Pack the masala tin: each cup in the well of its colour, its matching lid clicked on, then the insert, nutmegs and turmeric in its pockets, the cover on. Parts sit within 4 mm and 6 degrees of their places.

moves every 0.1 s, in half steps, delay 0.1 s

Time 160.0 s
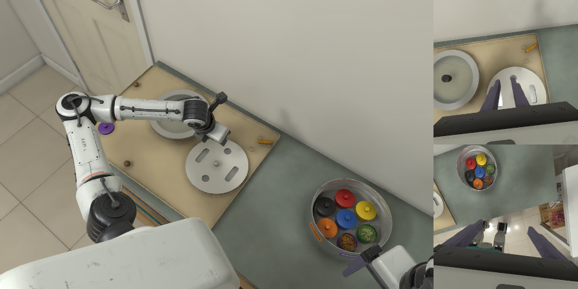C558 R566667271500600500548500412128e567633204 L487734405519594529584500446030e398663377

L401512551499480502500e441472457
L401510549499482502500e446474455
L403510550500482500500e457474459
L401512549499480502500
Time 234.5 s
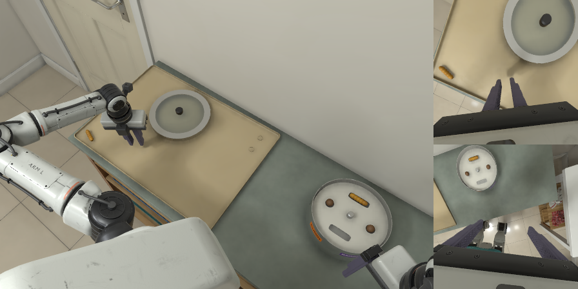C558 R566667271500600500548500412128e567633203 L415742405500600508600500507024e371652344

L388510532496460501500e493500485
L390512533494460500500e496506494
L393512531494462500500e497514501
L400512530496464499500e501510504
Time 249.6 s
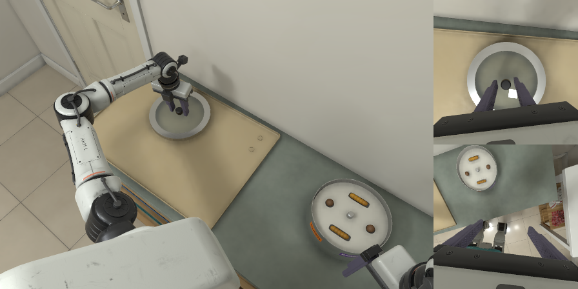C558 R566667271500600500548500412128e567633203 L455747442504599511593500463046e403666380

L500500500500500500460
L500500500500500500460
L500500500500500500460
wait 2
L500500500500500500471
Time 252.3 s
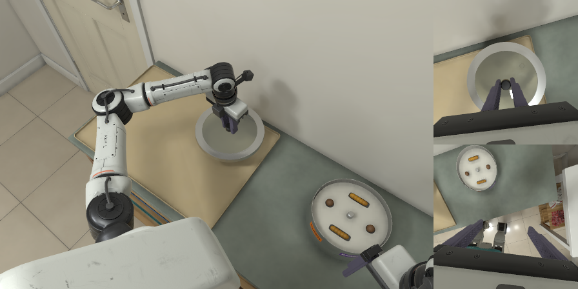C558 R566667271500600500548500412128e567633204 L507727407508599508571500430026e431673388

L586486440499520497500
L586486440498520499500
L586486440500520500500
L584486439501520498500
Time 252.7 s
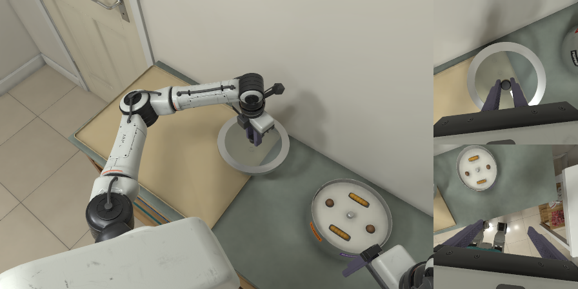C558 R566667271500600500548500412128e567633204 L528724392509599507558500419026e449675388

L584486439501518498500
L586486440501518498500e585492478
L586486440501520498500e587488472
L586484440501520498500e580488467
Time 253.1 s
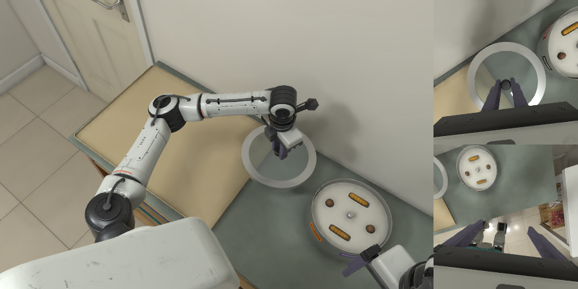C558 R566667271500600500548500412128e567633203 L545722380510599506547500412026e468673383

L584486439500520500500e585488459
L584486439501522498500e580484455
L584488439501524498500
L583490441501526498500
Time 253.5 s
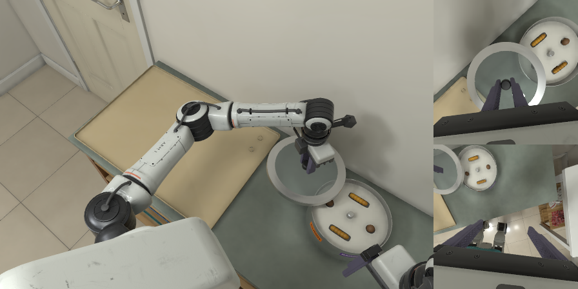C558 R566667271500600500548500412128e567633203 L564719367511599504532500405026e486670373

L581492442501526498500
L572496449501516498500
L557498461
L539502476
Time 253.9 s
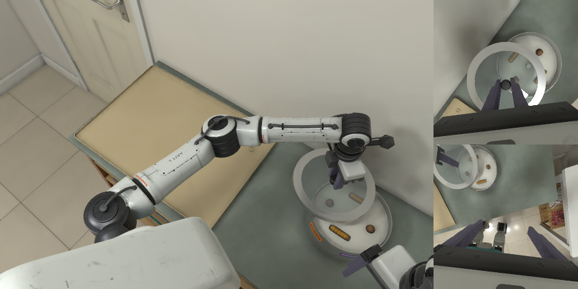C558 R566667271500600500548500412128e567633203 L582719355511599502518500402026e501667358

L522506487
L511504493
hold
L501498498
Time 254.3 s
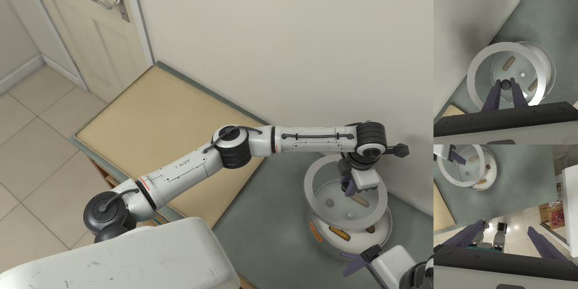C558 R566667271500600500548500412128e567633203 L585720353512599502518500402026e503667355

L500498500
hold
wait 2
L504500482
L511502464
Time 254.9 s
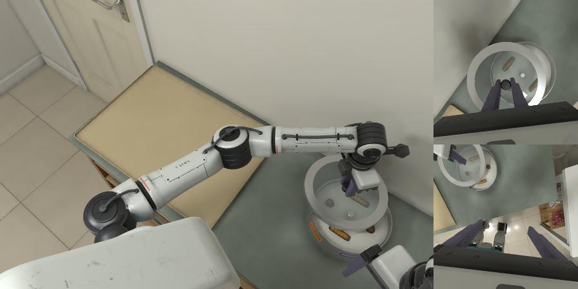C558 R566667271500600500548500412128e567633203 L586720350512599502518500402026e504667354

L518504445
L520508439
L513518452
L507526475
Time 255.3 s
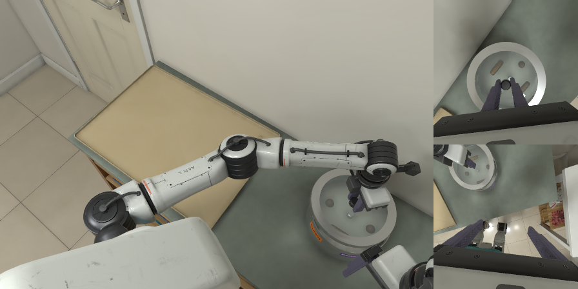C558 R566667270500600500548500412128e567633203 L589724339512599503518500402026e508668348

L503526492
L501522498
L499520497
L500516500
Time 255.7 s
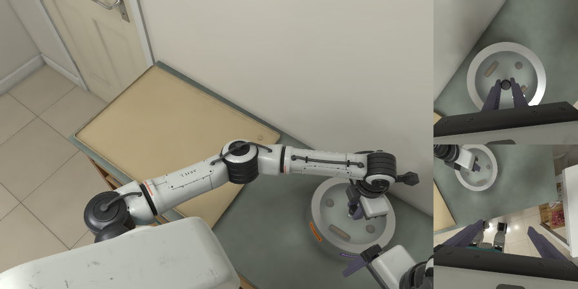C558 R566667271500600500548500412128e567633203 L590728339512599502518500402026e508672347

L500508500
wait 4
L500498500
hold
hold
hold
L500500500500500500519
hold
hold
hold
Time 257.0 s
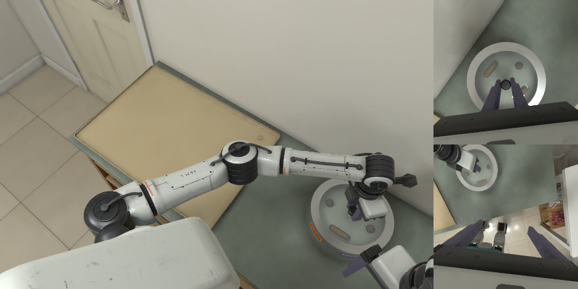C558 R566667271500600500548500412128e567633203 L590729339512599502518500402026e508672347

hold
hold
hold
hold
L500484500
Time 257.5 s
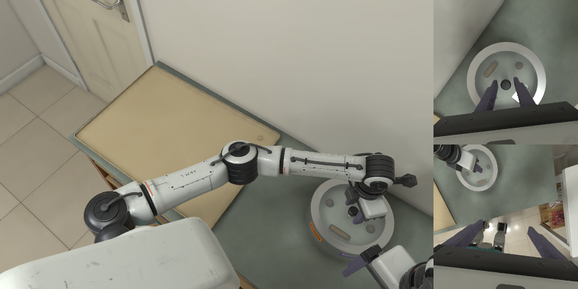C558 R566667271500600500548500412128e567633203 L590729339512599502518500402045e508672347

L497464501
L494440500
L486424497
L468422495
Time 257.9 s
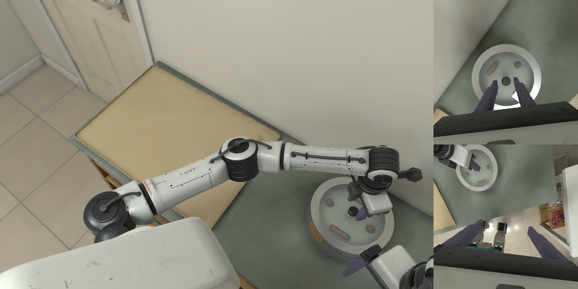C558 R566667271500600500548500412128e567633203 L587715338512599502518500402045e507667348

L451432493
L448446492
L454458492e475484534
L466472494e486482521
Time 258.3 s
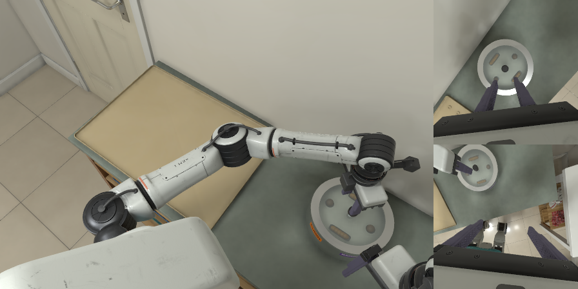C558 R566667271500600500548500412128e567633203 L577703336513599503518500402045e502663356

L478482496e489486513
L488494498
hold
hold
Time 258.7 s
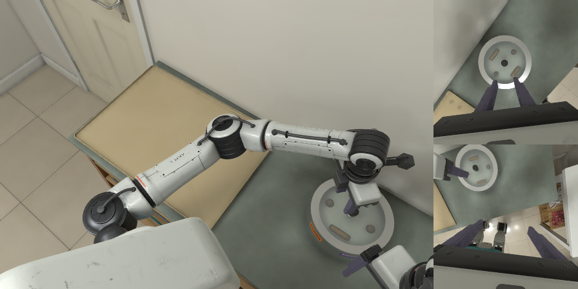C558 R566667271500600500548500412128e567633204 L575702336512599502518500402045e500661358

hold
hold
hold
hold
